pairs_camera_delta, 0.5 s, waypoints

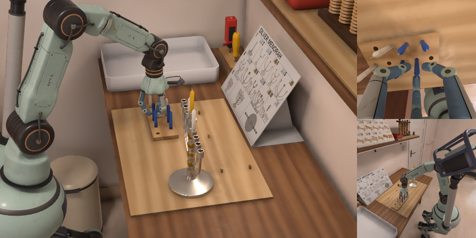R -81 -26 2090, 0 84 54, -45 48 -75, 26, tips 0 -22 146, 18 11 146, -18 10 146. Base. Camera 1201, 0 -84 -54

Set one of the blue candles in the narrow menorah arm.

position x=+0 y=+10 z=+6 rotation rx=+0.1 ry=+0.0 rz=-0.1 grip=-2 thumb thumb_x=+0 thumb_y=+2 thumb_z=+0 index index_x=-2 index_y=-1 index_z=+0 middle middle_x=+2 middle_y=-1 middle_z=+0
